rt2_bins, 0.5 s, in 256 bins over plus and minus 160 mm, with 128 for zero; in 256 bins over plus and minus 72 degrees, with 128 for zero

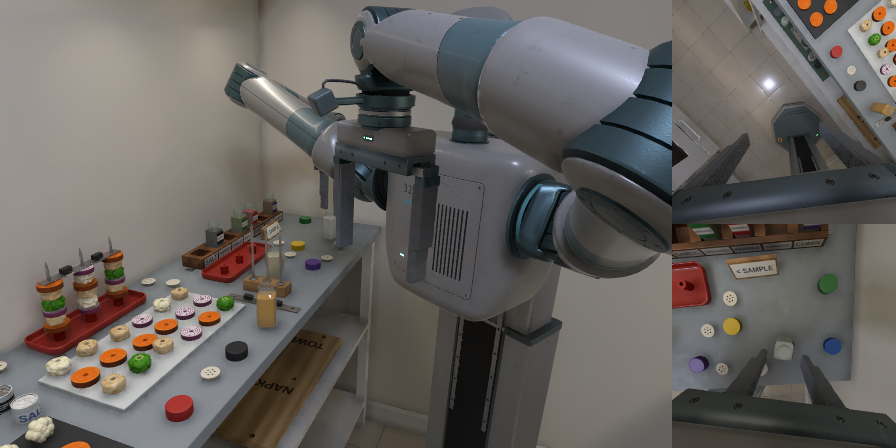R -158 -681 126, 0 0 -100, -94 -33 -1, 62. L 349 94 329, 0 0 -100, 0 -100 0, 128. Base. Camera 741 508 563, -58 -75 -32, -79 61 2

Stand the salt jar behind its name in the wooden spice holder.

0 128 128 110 128 128 128 131 128 128 128 128 128 128 0 128 128 128
